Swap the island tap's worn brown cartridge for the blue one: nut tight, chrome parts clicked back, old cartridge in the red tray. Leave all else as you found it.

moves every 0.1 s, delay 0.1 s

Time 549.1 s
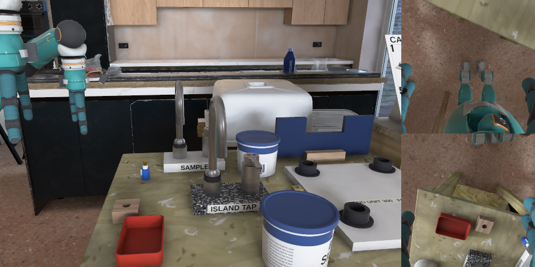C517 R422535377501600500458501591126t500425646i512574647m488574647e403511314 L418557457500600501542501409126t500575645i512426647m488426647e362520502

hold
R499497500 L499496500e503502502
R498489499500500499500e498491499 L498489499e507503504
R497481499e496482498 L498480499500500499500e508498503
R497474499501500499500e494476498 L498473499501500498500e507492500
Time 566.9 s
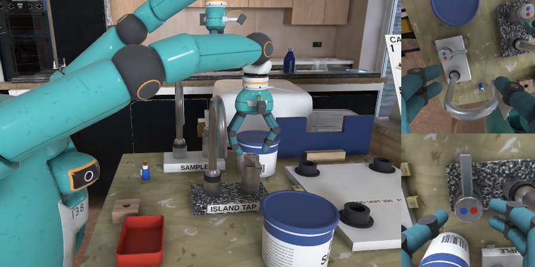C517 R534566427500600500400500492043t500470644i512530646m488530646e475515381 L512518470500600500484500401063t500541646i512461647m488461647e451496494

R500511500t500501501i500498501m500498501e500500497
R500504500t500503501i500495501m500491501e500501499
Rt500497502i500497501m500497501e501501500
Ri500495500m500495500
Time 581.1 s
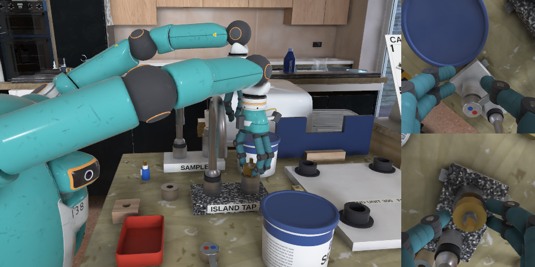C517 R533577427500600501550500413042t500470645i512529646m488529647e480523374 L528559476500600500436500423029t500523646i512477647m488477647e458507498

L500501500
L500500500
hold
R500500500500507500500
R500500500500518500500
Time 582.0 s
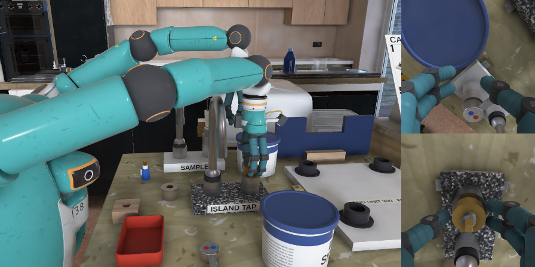C517 R534577427500600501499501400042t500470645i512529646m488529647e480522375 L529559476500600500436500423029t500523646i512477647m488477647e458507498

R501499500500552500500
R501500500500552500500
R501500499500552500500
R500500499500552500500
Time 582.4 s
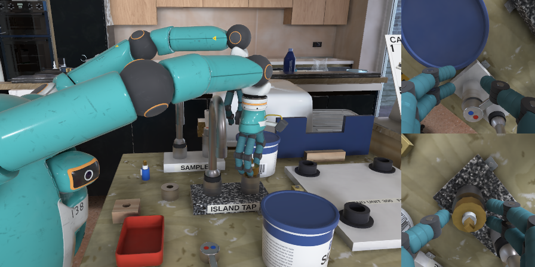C517 R534577427500600501429501429042t500470645i512529646m488529647e479520376 L529559476500600500436500423029t500523646i512477647m488477647e458507498

R500500499500552500500
R500500499499551500500
R500500500499551500500
R500500500500552500500e497494505
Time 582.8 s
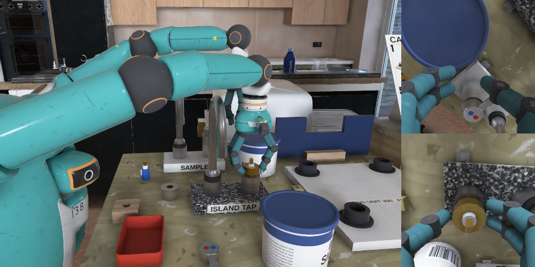C517 R534577427501600500400501499042t500470645i512529646m488529647e478519377 L529559476500600500436500423029t500523646i512477647m488477647e458507498

R500500500500552500500 Le499496498
R500500499500551500500i500499500m500499500
R499499500500545500500t500505500i500495500m500495500
R500499499500534500500
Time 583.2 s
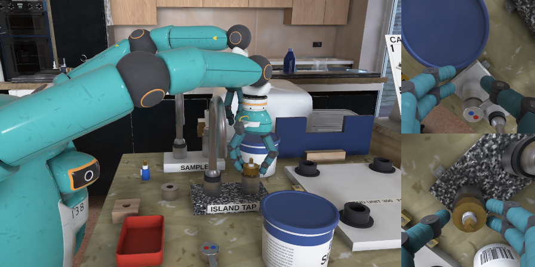C517 R534577426501600500427501569042t500470645i512529646m488529647e477517378 L529559476500600500436500423029t500523646i512477647m488477647e458506498

R500500500500514500500t500502500i500499500m500499500
R500500500500492500500t500506499i500495499m500494499
R500500500500471500500t500511497i500491498m500490498
R500500500500457500500t500511496m500490497
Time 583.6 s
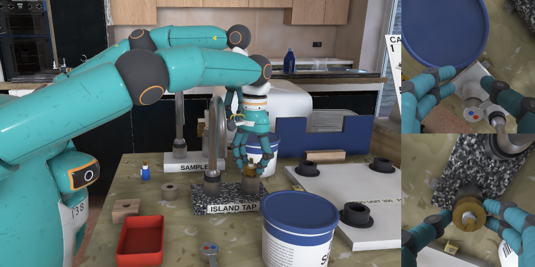C517 R534577426500600500438501579034t500474645i512526646m488526647e477517378 L529559476500600500436500423029t500523646i512477647m488477647e458506498

R500500500500450500500t500512497i500491498m500490498
R500500500500449500500t500510497i500492498m500491498
R500500500500448500500t500508498i500493499m500492498
R500500500500448500500t500507498i500495499m500493498
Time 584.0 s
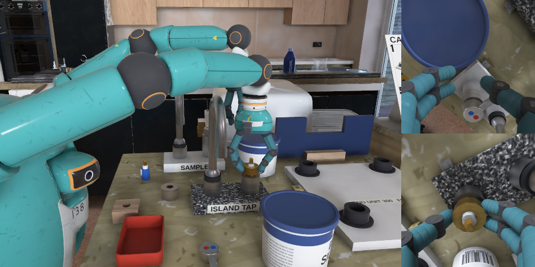C517 R534577427501600500401501511031t500475645i512524646m488524647e478519376 L529559476500600500436500423029t500523646i512477647m488477647e458506498

R500500500500448500500t500506499m500494499
R500500500500448500500t500506499i500496499m500495499
R500500500500449500500t500505499i500497499m500496499e501501501
R500500501500449500500t500505499
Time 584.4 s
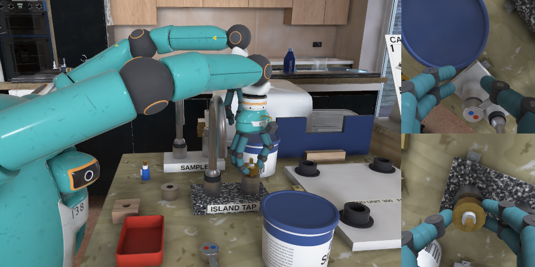C517 R534577427501600500416501445032t500475645i512524646m488524647e479520375 L529559476500600500436500423029t500523646i512477647m488477647e458506498

R500500501500448500500t500504499i500498500m500497499
R500500500500448501500t500503499
R499500500500448500500
R499500500500448500500i500498499m500497499
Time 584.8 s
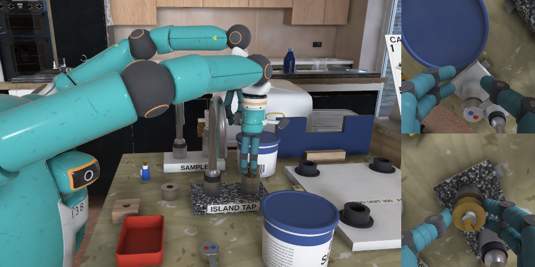C517 R534577427500600500488500401033t500474645i512524647m488525647e480522375 L529559476500600500436500423029t500523646i512477647m488477647e458506498

R499500500500455500500t500501500i500499500m500499500
R499501500500466500500t500500501i500501500m500501500
R500500500500479501500t500498500i500502500m500502500
R500500500500491501500t500497500i500503500m500503500
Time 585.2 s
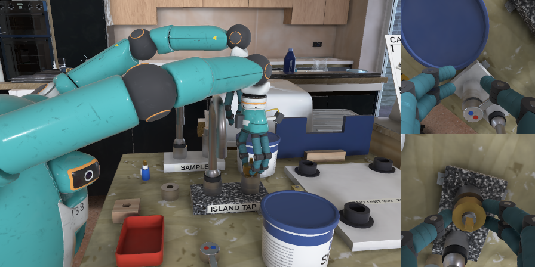C517 R533576427500600500546500411035t500473646i512525647m488525647e480523375 L529559476500600500436500423029t500523646i512477647m488477647e458506498

Rt500496499i500504500m500504500
Rt500497500
hold
R500500500500507499500
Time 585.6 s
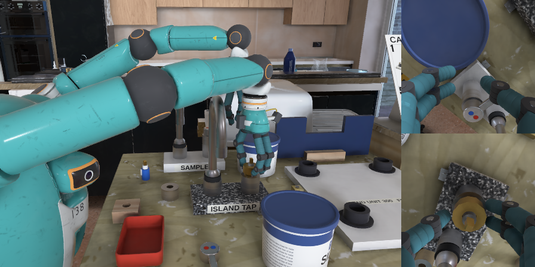C517 R533577427499600500550501413042t500470645i512529647m488529647e481523375 L529559476500600500436500423029t500523646i512477647m488477647e458506498

R500500500500517499500
R501500500500530500500
R501500500500543500500
R500500500500550500500
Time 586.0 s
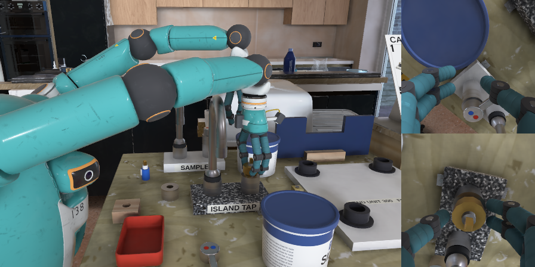C517 R534576427500600500527500404043t500469646i512529647m488530647e480523375 L529559476500600500436500423029t500523646i512477647m488477647e458506498

R500500500500551500500e497494502
R500501500500551500500
R501500500500552500500
R501500500500552500500
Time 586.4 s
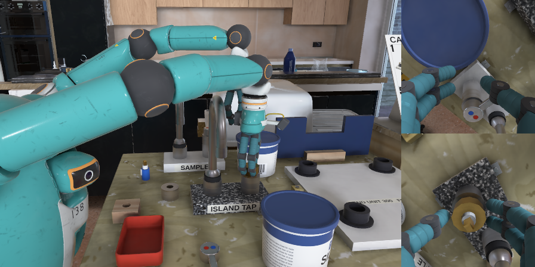C517 R534577427500600501445501417043t500469646i512529647m488530647e479520376 L529559476500600500436500423029t500523646i512477647m488477647e458506498

R501500500500552500500
R500500499500552500500
R500500499500552500500
R500499500500551500500
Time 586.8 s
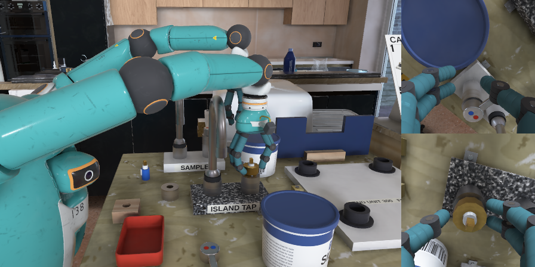C517 R534577427501600500402501480043t500469646i512529647m488530647e479519376 L529559476500600500436500423029t500523646i512477647m488477647e458506498

R500500499499551500500
R500500499500552500500e496494505
R499500500500552500500t500501500i500499500m500499500
R499499500500545500500t500506500i500495500m500495500
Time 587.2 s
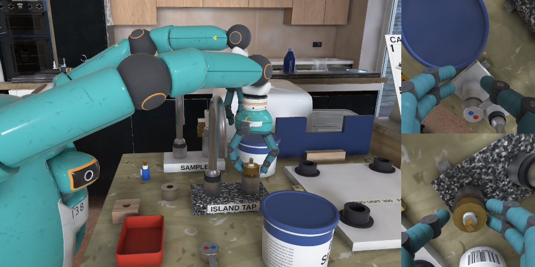C517 R534577426501600500416501555043t500469646i512529647m488530647e477517378 L529559476500600500436500423029t500523646i512477647m488477647e457506497

R500501500500534500500
R501500499500514500500t500510497i500492498m500492498
R500500500500491500500t500502500i500499500m500499500
R500500500500471500500t500504499i500496499m500497499
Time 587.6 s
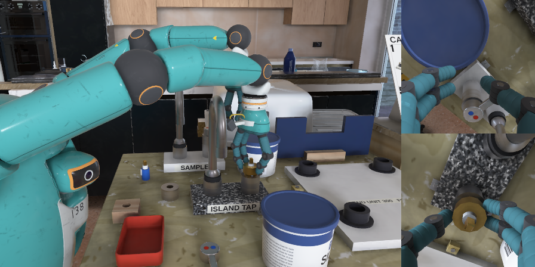C517 R534577426500600500441500581033t500475645i512525647m488525646e477517378 L529559476500600500436500423029t500523646i512477647m488477647e458506497

R500499500500457500500t500507498i500494498m500495499
R500500500500451500500t500509497i500492498m500494498
R500500500500449500500t500508498i500493499
R500500501500448500500
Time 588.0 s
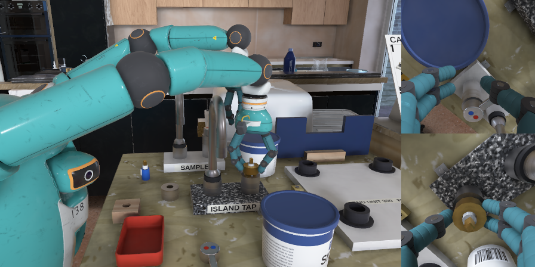C517 R534577427501600500405501530032t500475645i512525646m488524646e478518377 L529559476500600500436500423029t500523646i512477647m488477647e458506497

R500500501500448500500m500495499
R500500500500448500500t500507498i500494498
R500500500500448500500t500506498i500495498m500496499
R500500500500448500500i500496499
